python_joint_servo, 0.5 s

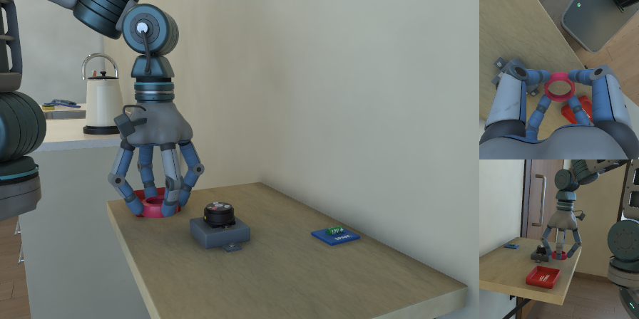R joints -28 71 -8 130 -1 58 -126, 400 -95 55, 1 0 -100, 11 99 0, 51, tips 0 -34 156, 36 0 157, 0 36 157, -35 0 157. Torso joints 541. Base. Camera 127 -651 250, 60 77 -21, 79 -62 0
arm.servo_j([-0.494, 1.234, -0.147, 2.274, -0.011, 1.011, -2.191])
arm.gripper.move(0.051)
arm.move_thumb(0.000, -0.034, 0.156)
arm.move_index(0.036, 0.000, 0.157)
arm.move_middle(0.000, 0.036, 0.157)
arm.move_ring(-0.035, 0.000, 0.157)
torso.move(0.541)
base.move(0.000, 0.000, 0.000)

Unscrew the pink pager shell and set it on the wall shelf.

arm.servo_j([-0.519, 1.251, -0.108, 2.366, 0.000, 0.881, -2.042])
arm.gripper.move(0.037)
arm.move_thumb(0.000, -0.021, 0.151)
arm.move_index(0.013, 0.001, 0.147)
arm.move_middle(0.001, 0.013, 0.147)
arm.move_ring(-0.013, 0.001, 0.147)
